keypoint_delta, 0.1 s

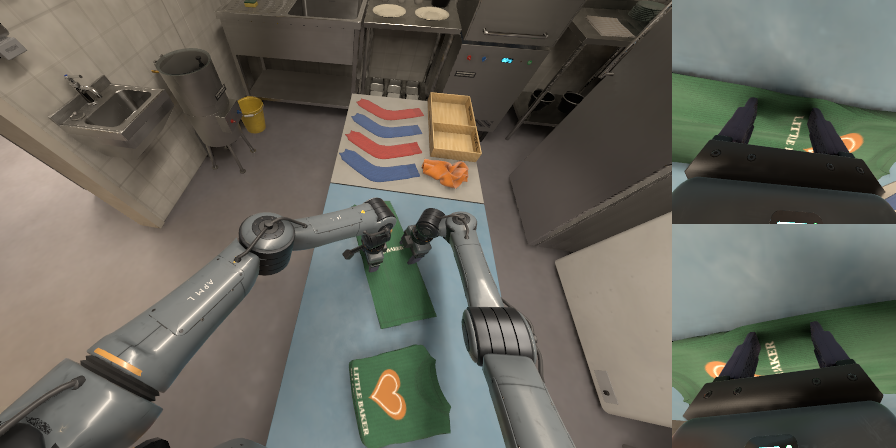R 268 776 328, -5 100 -1, 21 0 -98, 72. L 123 774 298, 5 100 1, -20 0 98, 72. Base. Head 17 60. Camera 797, 0 87 50, 100 0 0

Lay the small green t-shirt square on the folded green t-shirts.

R501504500 L500502500 B500500500
